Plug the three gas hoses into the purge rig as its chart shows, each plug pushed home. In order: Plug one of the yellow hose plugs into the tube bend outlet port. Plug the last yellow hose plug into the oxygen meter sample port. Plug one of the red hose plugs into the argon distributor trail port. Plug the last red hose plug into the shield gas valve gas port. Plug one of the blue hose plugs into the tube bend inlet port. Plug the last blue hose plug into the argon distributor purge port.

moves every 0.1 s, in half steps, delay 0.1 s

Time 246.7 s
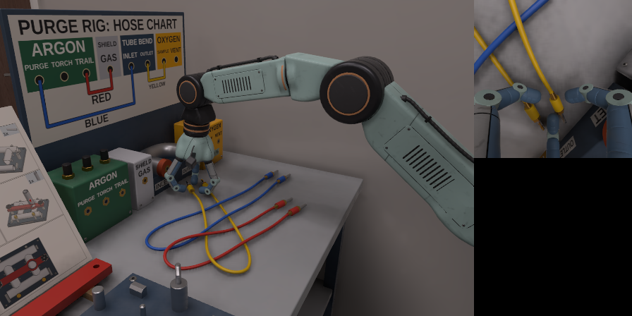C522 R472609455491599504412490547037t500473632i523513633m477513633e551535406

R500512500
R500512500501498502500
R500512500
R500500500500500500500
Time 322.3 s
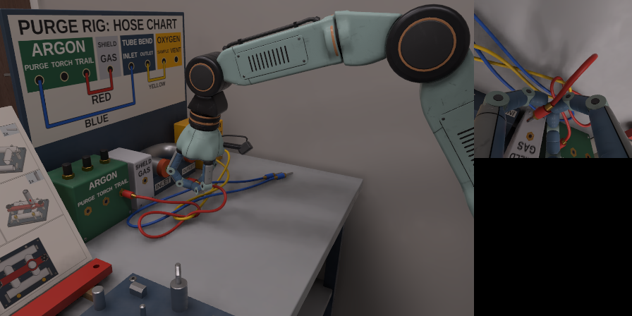C522 R476595424483598509458501409004t500484633i502503630m491505629e566516388

R450512521502496506500
R470506514501500504500
R488500507
R495500504
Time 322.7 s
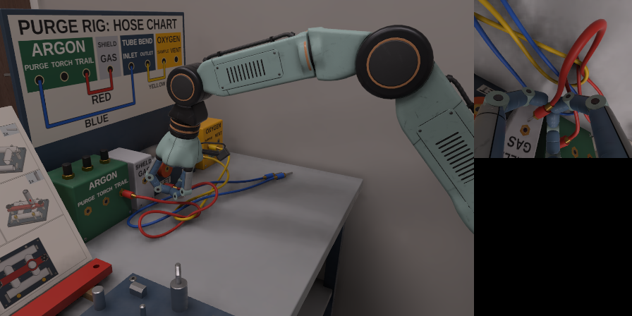C522 R465599428478597508465500406004t500484633i502503630m491505629e558522392

Rt500523482i479486477m522488480
R500500500t500519486i483488483m518490486
Rt500518487i484489485m517490487
hold
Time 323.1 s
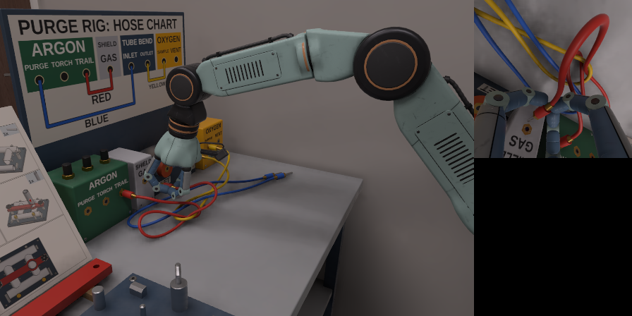C522 R464599428478597508465500406004t500483634i502503630m491505629e558522392

R499496498i484489484
R496492498
R494490500
R492492499
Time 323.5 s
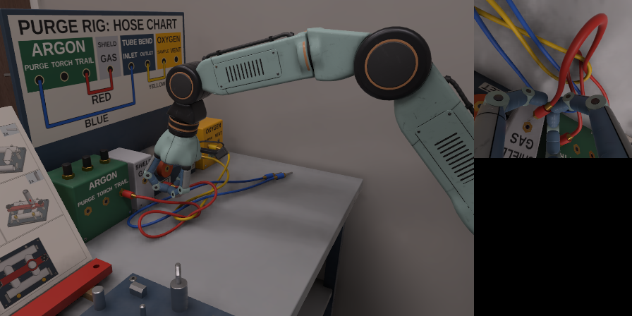C522 R464598428477597509465500406005t500483634i502503630m491505630e558522392

R492492499
R492496499
R491500502
R490504503
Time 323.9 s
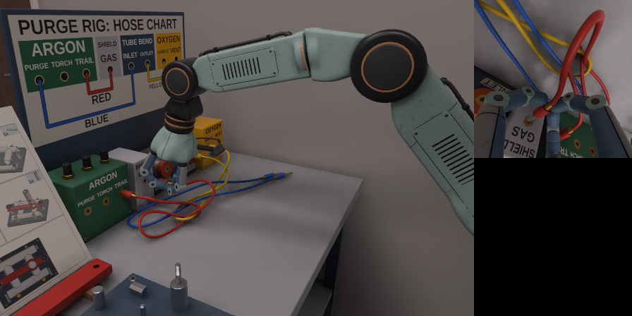C522 R462596428478597508465500406005t500483634i502503630m491505630e557523392

R490504503
R488504502
R491502502
hold
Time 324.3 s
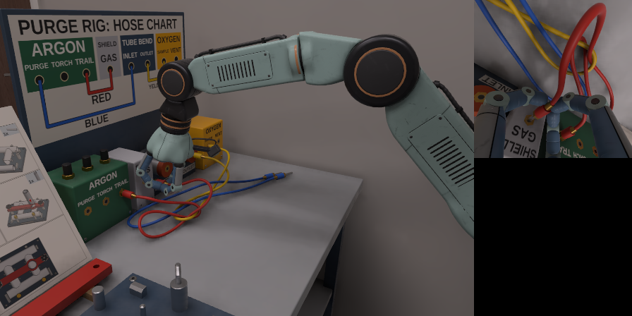C522 R459597429478597508465500406005t500483634i502503630m491505630e554526393

R500500500
Rt500521485i482487481m519489484
Rt500523482i480486477m521488480
Rt500524481i479486476m522487479
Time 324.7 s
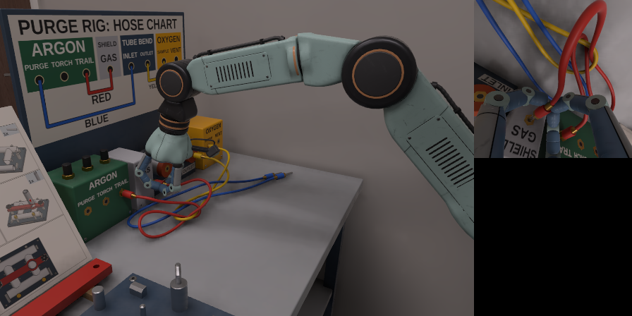C522 R459597429478597508465500406004t500484634i502503630m491505630e554526393

Rt500524480i478485475m523487478
R498502501501500504500t500522482i480486478m521488481
R498504504504498507500t500519486i483488483m518490486
R497502505505496512500t500520485i482488482m519489485
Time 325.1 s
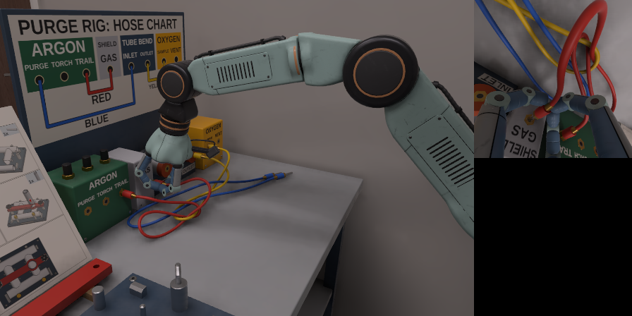C522 R459598429475596509465500406004t500484634i502503630m491505630e555525392

R494502505506498516500t500522482i480486478m521488481
R493502504507498518500t500524480i478485474m523486478
R493500504508498519500m524486477
R491500505507500520500t500524480
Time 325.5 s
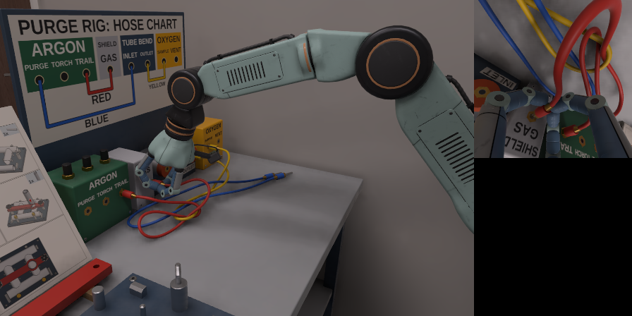C522 R457598430463592513467501405004t500484634i502503630m491505630e560521391

R490498506505500519500
R487498506505500519500
R487492506507500520500t500520483i476488474m523487477
R487486506508500519500t500518486
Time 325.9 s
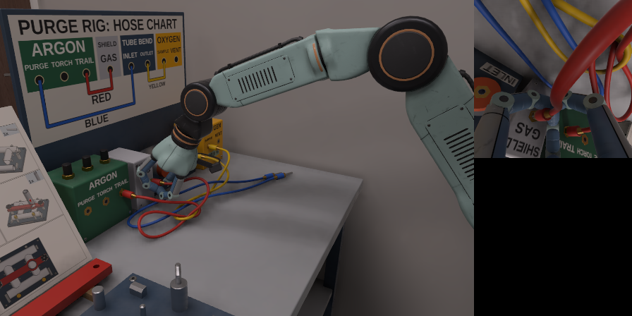C522 R455599431451585517467500406000t500491630i502499630m493504630e563518390

R481486508507500518500t500518485i475488473
R479488510506500513500t500519484m523487475
R481486508m523486475
R487486506
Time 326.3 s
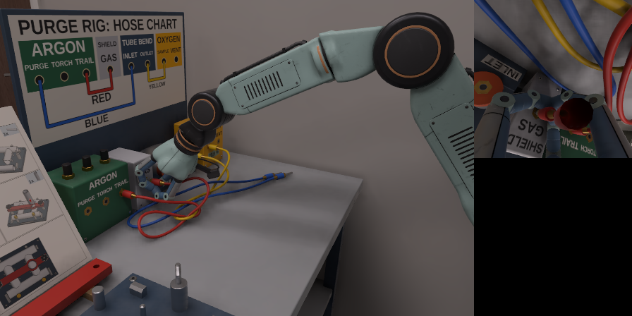C522 R452599433444580520467500406000t500491631i503500631m494504631e564518390

Ri474487471
hold
Ri476488472
Rm523486474
R496488501t500515487i480490478m519488480
R497494500500500503500t500502496i496499492m505496493
R500496500t500489500i512509500m490505500
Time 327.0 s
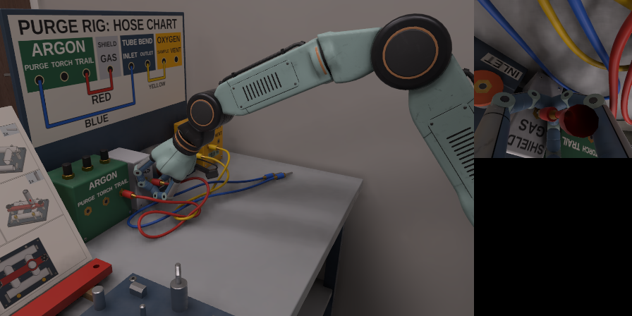C522 R452599433443580520467500406000t500491631i503500631m494504631e563518390

R500498500t500486502i516511502m486507502
R504498499500500497500t500487502i516511503
R506500498i513508503m490505503
R505500496499502496500t500498500i510505501m491504503
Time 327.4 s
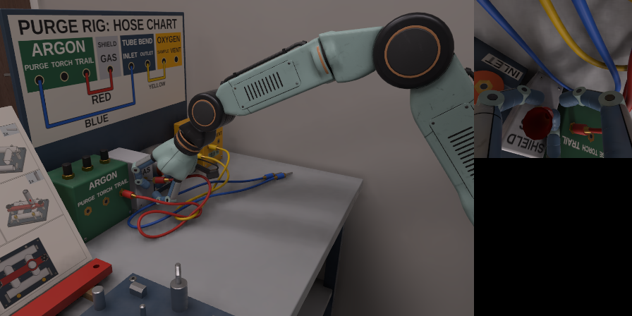C522 R453599433443580520466500406024t500477633i517510632m485510631e564518390

R506500495499502496500t500501500m492503503
R507496496498502494500m493502502
R510494497496504493500m494501502
R510492497498504494500m496500501
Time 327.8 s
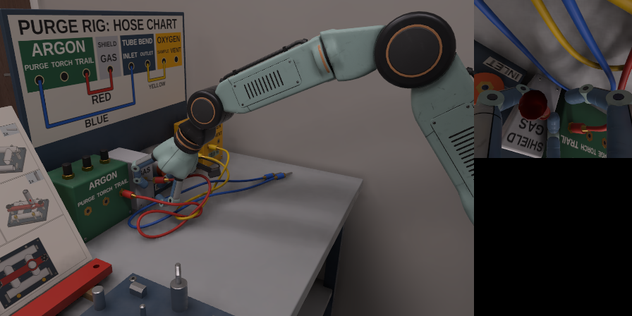C522 R454599432446582520465500406034t500477633i523514633m479513633e564517390

R507490496499502496500i502500501
R505492496499502496500i501499501m501499500
R503494497i500499501m504499499
R504496499499500498500t500500499
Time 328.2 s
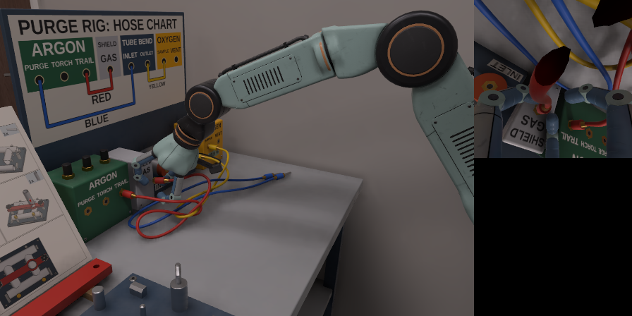C522 R455597432449584521462500407035t500477633i523513633m476512634e565517389

Ri499500500m503499499
Rt500501499
Rt500501499i499500500
hold
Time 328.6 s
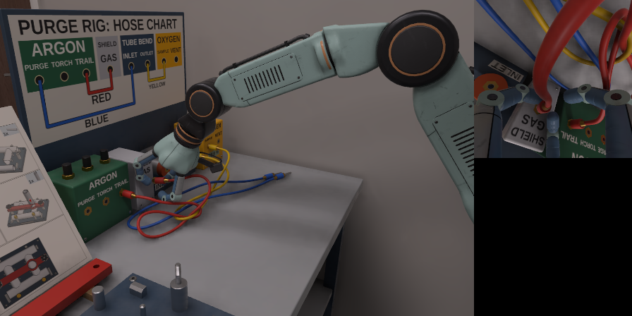C522 R456597432450584520462500407032t500476633i521512633m480512633e565517389

Ri499499499
Rt500500499i495497500m505497500
R502498499500498497500t500499500
R504494499i495498500
R506492500499498498500i495497500m505497500
